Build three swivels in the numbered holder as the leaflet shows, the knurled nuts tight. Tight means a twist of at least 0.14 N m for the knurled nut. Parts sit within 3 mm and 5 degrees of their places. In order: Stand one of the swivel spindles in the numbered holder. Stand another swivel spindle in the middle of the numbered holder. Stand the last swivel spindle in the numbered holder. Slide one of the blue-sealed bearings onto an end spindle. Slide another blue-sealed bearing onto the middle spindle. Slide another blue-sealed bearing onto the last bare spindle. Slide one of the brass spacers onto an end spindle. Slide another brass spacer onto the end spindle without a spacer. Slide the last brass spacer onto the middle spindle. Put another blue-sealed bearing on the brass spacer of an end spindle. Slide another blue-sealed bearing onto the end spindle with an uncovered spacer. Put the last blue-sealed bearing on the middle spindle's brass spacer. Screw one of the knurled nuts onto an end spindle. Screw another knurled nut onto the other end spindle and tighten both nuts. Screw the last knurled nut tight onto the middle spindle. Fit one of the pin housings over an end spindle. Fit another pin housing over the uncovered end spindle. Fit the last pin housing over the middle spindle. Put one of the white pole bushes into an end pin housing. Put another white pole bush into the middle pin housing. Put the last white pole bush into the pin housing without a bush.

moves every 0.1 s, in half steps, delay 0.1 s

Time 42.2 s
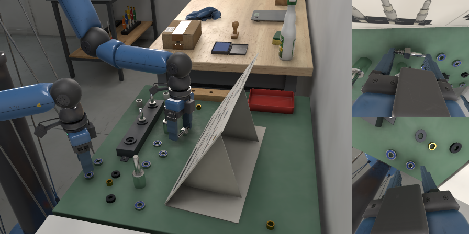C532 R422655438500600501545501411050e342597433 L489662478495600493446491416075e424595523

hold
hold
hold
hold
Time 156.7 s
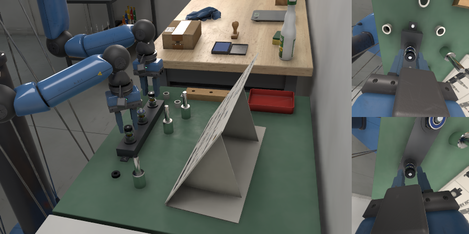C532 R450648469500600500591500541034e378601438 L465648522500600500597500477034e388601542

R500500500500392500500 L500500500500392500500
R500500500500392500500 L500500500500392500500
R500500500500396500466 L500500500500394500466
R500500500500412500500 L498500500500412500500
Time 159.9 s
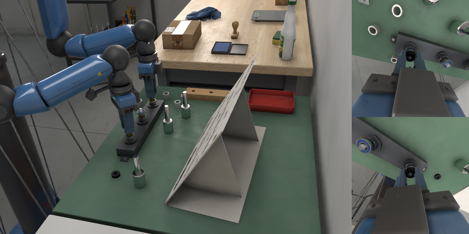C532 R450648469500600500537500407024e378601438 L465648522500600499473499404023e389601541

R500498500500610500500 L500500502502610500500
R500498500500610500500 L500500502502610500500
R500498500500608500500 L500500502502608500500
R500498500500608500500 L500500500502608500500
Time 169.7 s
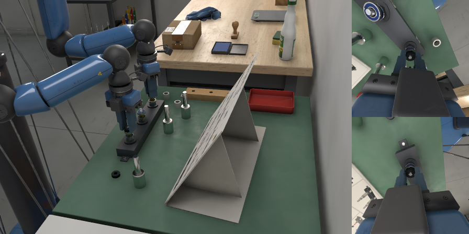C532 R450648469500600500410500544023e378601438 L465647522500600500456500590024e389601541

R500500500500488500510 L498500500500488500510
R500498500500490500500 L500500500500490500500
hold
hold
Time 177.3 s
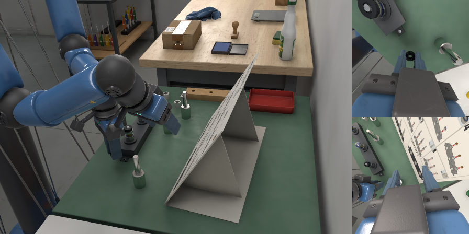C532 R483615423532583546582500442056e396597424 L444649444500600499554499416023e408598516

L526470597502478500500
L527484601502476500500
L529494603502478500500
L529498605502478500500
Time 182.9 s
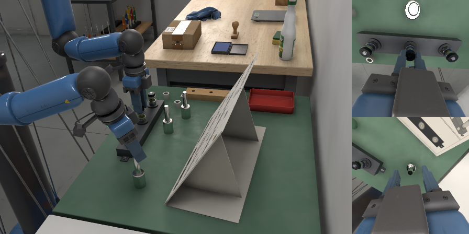C532 R462638427526595514548500413056e371601435 L458646496500600499462500408023e394601542

L500504500500608500500
L500504500500608498500
L500504500500608498500
L500504500500608500500
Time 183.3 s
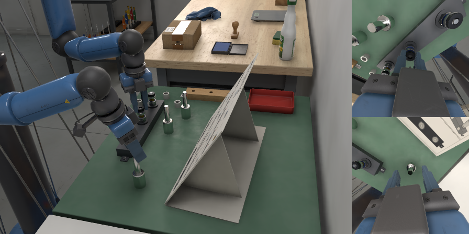C532 R462638427526595514548500413056e371601435 L458646496500600499404500474023e394601542

L500504500500608500500
L500504500500608498500
L500504500500608498500
L500504500500608498500
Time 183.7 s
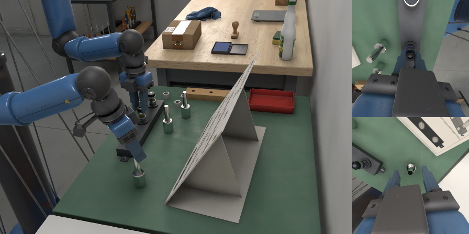C532 R462638427526595514548500413056e371601435 L458646496500600499410500543023e394601542

L500504500500608500500
L500504500500610500500
L500504500500608500500
L500504500500604498510
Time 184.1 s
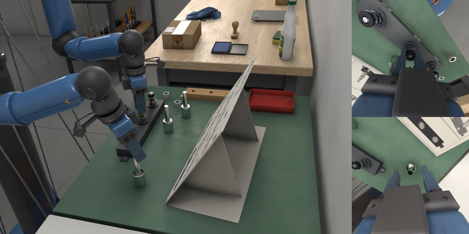C532 R462638427526595514548500413056e371601435 L458646496500600500480500598023e394601541

L500504500500588498500
L500504500500566500500
L500504500500536500500
L500504500500508500500
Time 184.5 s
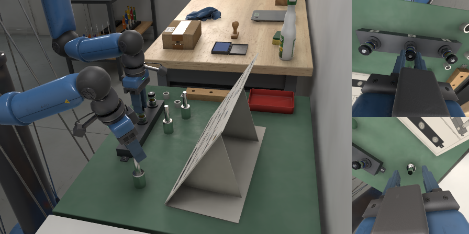C532 R462638427526595514548500413056e371601435 L458647496500600500534500594025e394601542

L500500500500478500500
R500500500 L500498500500450500500
L500498500500422500500
L500500500500402500500
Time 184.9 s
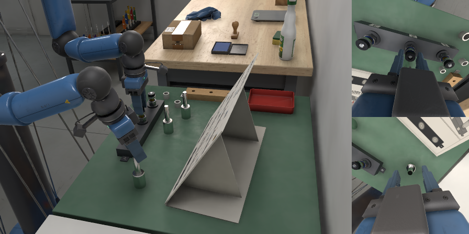C532 R462638427526595514548500413056e371601435 L458647496500600500512500599033e394601542

L500500500500394500500
L500500500500390500500
L498500500500390500500
L498500502500392500500
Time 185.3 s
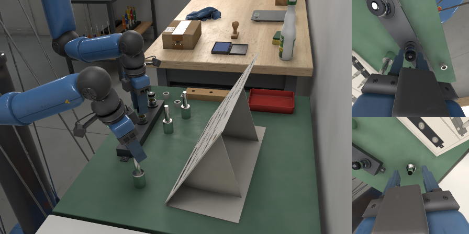C532 R462638427526595514548500413056e371601435 L458647496500600500437500577033e394601542

L500498502500392500500
L500500500500390500500
L500500500498392500500
L500500500498392500500
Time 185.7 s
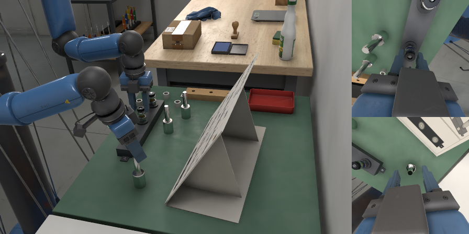C532 R462638427526595514548500413056e371601435 L458647496500600500400500506033e393601542

L500500500500392502500
L500500500500392502500
L500500500500392500500
L500500500500392500500
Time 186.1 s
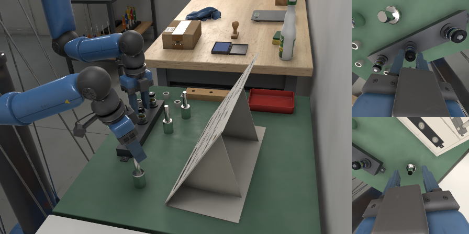C532 R462638427526595514548500413056e371601435 L458647496500600500428500430033e393601542

L500498500500392500500
L500498500500390502500
L500500500500390502500
L500500500500392500500
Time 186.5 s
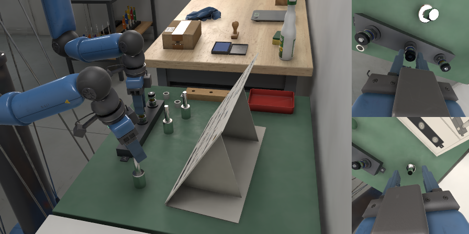C532 R462638427526595514548500413056e371601435 L458647496500600500503500400033e394601542

L500500500500392500500
L498500500500392500500
L500500500500392500500
L500498500500392500500
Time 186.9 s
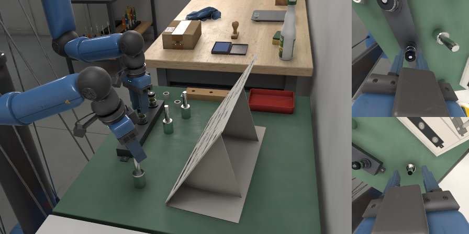C532 R462638427526595514548500413056e371601435 L458647496500600500569500427033e394601542

L500498500500392500500
L500500500500392500500
L500500500500392500500
L500500500500394500467
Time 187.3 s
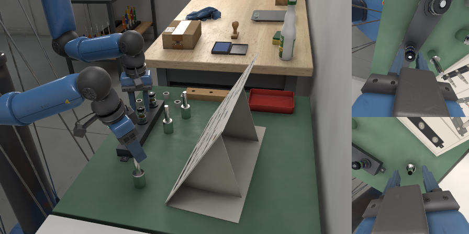C532 R462638427526595514548500413056e371601435 L458647496500600500599500511033e394601542

L500500500500412500500
L500500500500436500500
L498500500500464500500
hold
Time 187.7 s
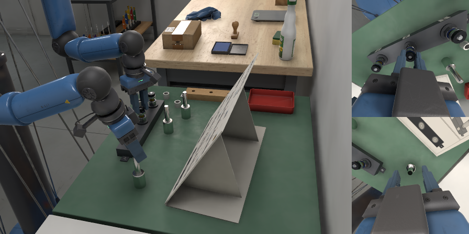C532 R462638427526595514548500413056e371601435 L458647496500600500578500562024e394601542

L500500500
hold
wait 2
L500500500500526500500
L500500500500554500500
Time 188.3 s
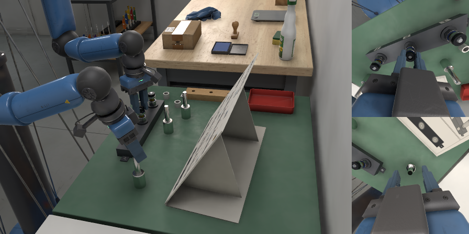C532 R462638427526595514548500413056e371601435 L458647496500600500575500566024e394601542

L500500500500578500500
L500500500500598500500
L500500500500608500500
L500500500500608500500
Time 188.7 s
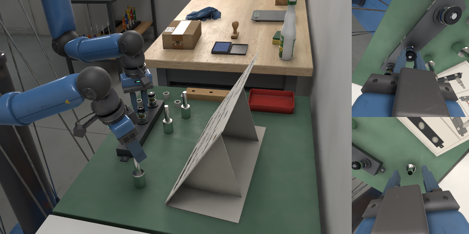C532 R462638427526595514548500413056e371601435 L458647496500600500599500516024e394601542

L500500500500608500500
L500500500500608500500
L500500500500608500500
L500500500500608500500
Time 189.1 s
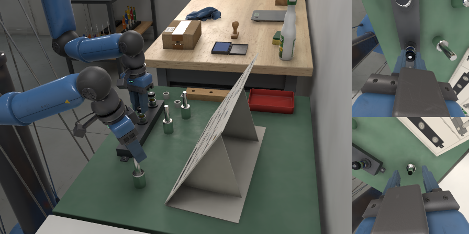C532 R462638427526595514548500413056e371601435 L458647496500600500578500438024e394601542

L500500500500608500500
L500500500500610500500
L500500500500608500500
L500500500500608500500
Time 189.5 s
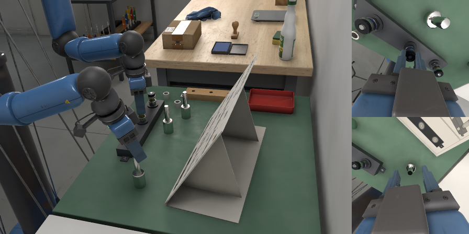C532 R462638427526595514548500413056e371601435 L458647496500600500507500400024e394601542

L500500500500608500500
L500500500500610500500
L500500500500610498500
L500500500498608498500
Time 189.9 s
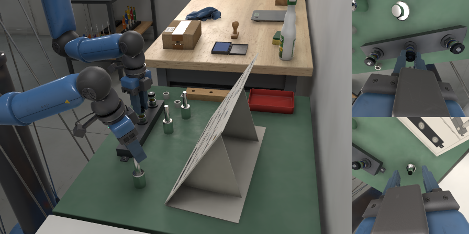C532 R462638427526595514548500413056e371601435 L458647496500600500431500427024e394601542

L500500500500608500500
L500500500500608500500
L500500500500608500500
L500500500500608498500
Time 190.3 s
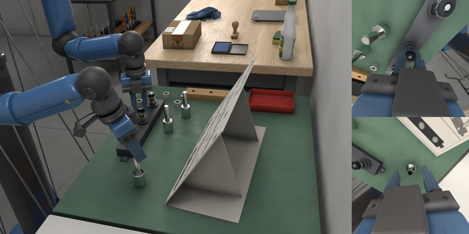C532 R462638427526595514548500413056e371601435 L458647496500600500400500501024e394601542

L500500500500608498500
L500500500500608500500
L500500500500608500500
L500500500500610500500
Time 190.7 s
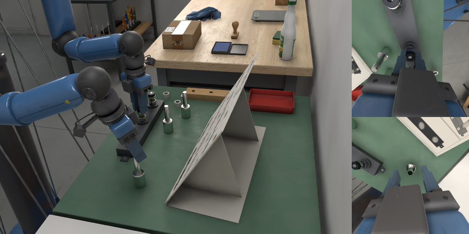C532 R462638427526595514548500413056e371601435 L458647496500600500433500574024e394601542

L500500500500610500500
L500500500500604500510
L500500500498588500500
L500500500498566500500
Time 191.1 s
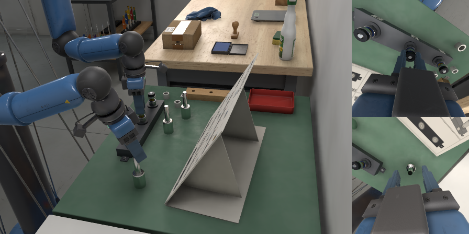C532 R462638427526595514548500413056e371601435 L458647496500600500509500600024e394601542

L500500500500536498500
L500500500500508498500
L500500500500476500500
L500500500500448502500
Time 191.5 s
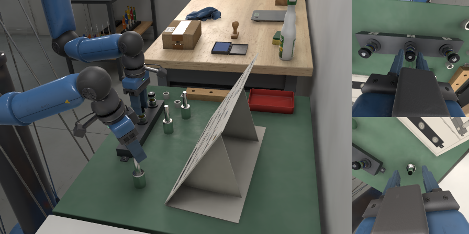C532 R462638427526595514548500413056e371601435 L458648496500600500539500592034e393601542

L500498500500420502500
L500498500500400500500
L500500500500394500500
L500500500500392500500
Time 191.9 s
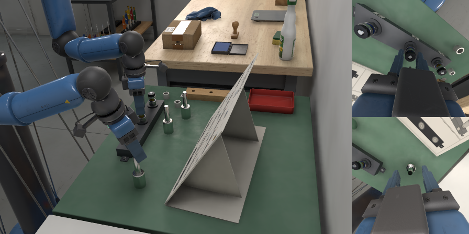C532 R462638427526595514548500413056e371601435 L458647496500600500493500600034e394601542

L500500500500392500500
L500500500500392500500
L498500500500392500500
L498500500500392500500
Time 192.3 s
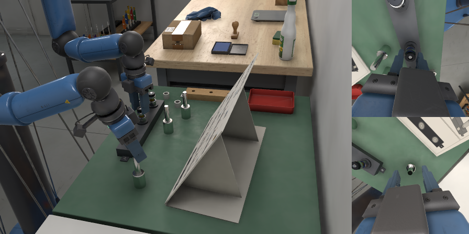C532 R462638427526595514548500413056e371601435 L458648496500600500416500554034e393601542

L500498500500392500500
L500498500500392502500
L500500500500392502500
L500500500500392500500
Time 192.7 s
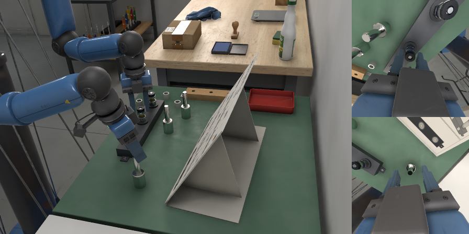C532 R462638427526595514548500413056e371601435 L458647496500600500401500485034e393601542

L500500500500390500500
L500500500500390500500
L500500500500392500500
L500498500500392500500
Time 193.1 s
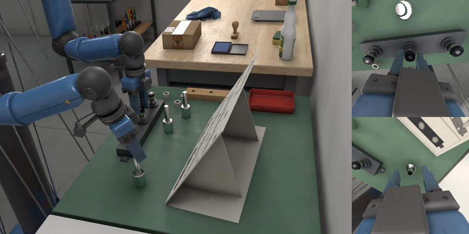C532 R462638427526595514548500413056e371601435 L458648496500600500454500411034e394601542

L500498500500392500500
L500500500498392500500
L500500500498392500500
L500500502500392500500
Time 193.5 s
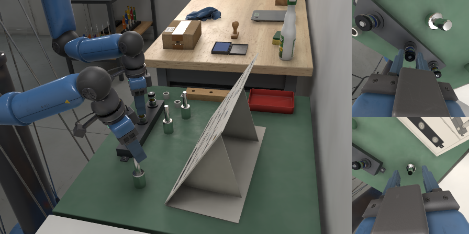C532 R462638427526595514548500413056e371601435 L458647496500600500533500406034e393601542

L500500500500390500500
L500500500500392502500
L500498500500392502500
L500498500500392500500
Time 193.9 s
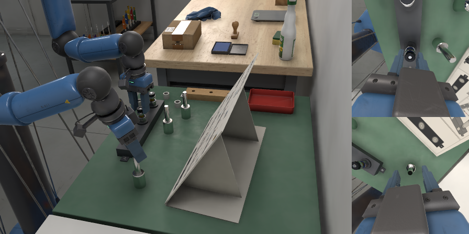C532 R462638427526595514548500413056e371601435 L458648496500600500588500452034e394601542

L500500500500392500500
L498500500500394500466
L498500500500412500500
L500500500500436500500
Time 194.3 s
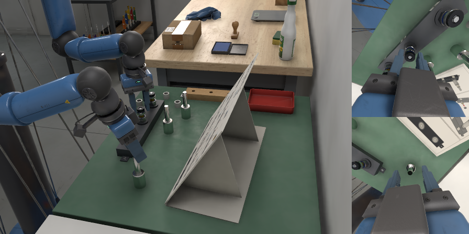C532 R462638427526595514548500413056e371601435 L458647496500600500591500541034e394601542

L500500500500464500500
hold
L500498500500498500500
hold
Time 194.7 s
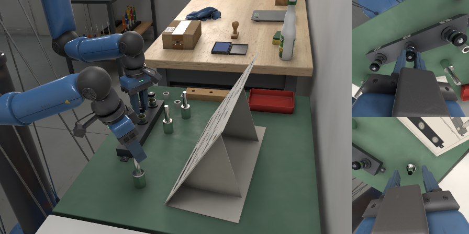C532 R462638427526595514548500413056e371601435 L458648496500600500575500566024e393601542

hold
hold
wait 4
L500498500500526500500
L500498500500554500500
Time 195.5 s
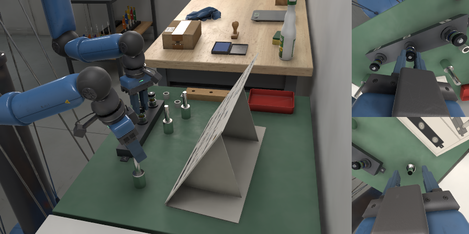C532 R462638427526595514548500413056e371601435 L458647496500600500575500567024e393601542

L500498500500580498500
L500498500500598498500
L500498500500606500500
L500498500500608500500
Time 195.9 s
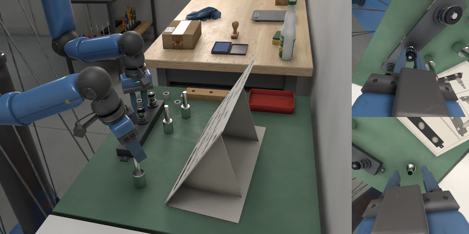C532 R462638427526595514548500413056e371601435 L458647496500600500599500516024e393601542

L500498500500610500500
L500498500500608500500
L500498500500608500500
L500498500500608500500
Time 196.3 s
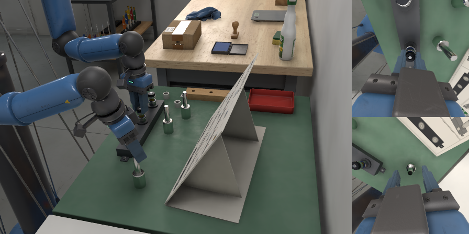C532 R462638427526595514548500413056e371601435 L458648496500600500578500438024e394601542

L500498500500610500500
L500498500500608500500
L500498500500608500500
L500498500500610500500
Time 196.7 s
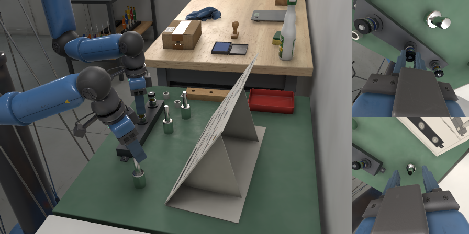C532 R462638427526595514548500413056e371601435 L458648496500600500507500400024e394601542

L500498500498608500500
L500498500498608500500
L498498500500610498500
L498498500500608498500
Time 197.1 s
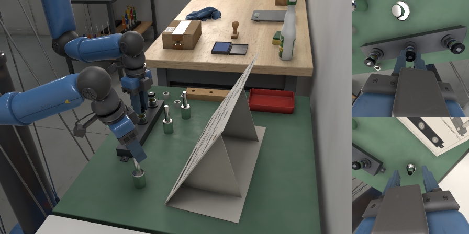C532 R462638427526595514548500413056e371601435 L458648496499600499431499427024e394601542

L500498500500608500500
L500498500500608500500
L500498500500608498500
L500498500500610498500
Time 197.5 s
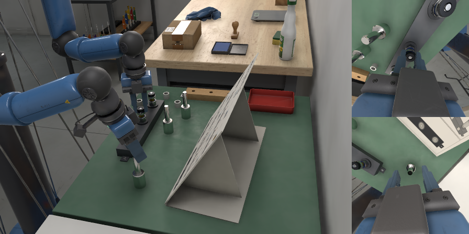C532 R462638427526595514548500413056e371601435 L458648496500600500400500501024e393601542

L500498500500610500500
L500498500500608500500
L500498500500608498500
L500498500500610498500
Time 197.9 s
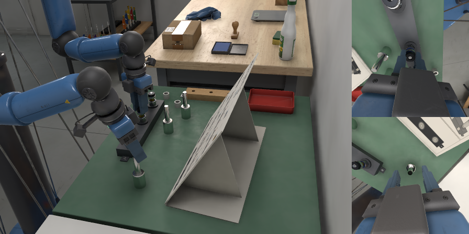C532 R462638427526595514548500413056e371601435 L458648496500600500426500567024e394601542

L500498500500608498500
L500498500500606500510
L500498500500588500500
L500500500500566500500
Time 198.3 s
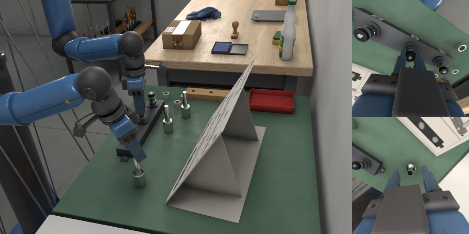C532 R462638427526595514548500413056e371601435 L458648496500600500509500600024e394601542

L500500500500536498500
L500498500500508498500
L498498500500476500500
L498500500500448502500
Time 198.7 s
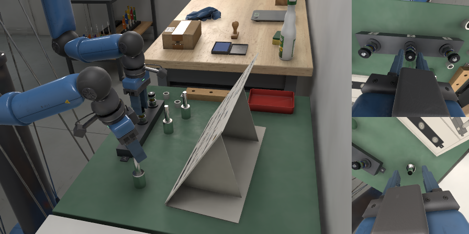C532 R462638427526595514548500413056e371601435 L458648496500600500538500592034e393601542

L500500500500420500500
L500500500500400500500
L500500500500394500500
L500500502500392500500
